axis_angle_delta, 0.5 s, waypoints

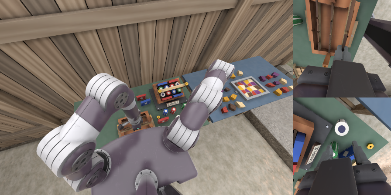R 312 -539 100, 0 0 -100, -72 -69 0, 57. L 230 -21 172, -1 0 -100, -100 0 1, 5. Base. Camera 7 -23 904, 50 -16 -85, -31 -95 0

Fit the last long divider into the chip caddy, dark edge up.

right position: 0.0 -0.1 -0.1; rotation: 0.97 -0.17 -0.18 0.1
left position: 0.0 0.3 -7.4; rotation: -0.46 -0.89 -0.01 0.6; gripper: 0.0
base: 0.0 0.0 0.0
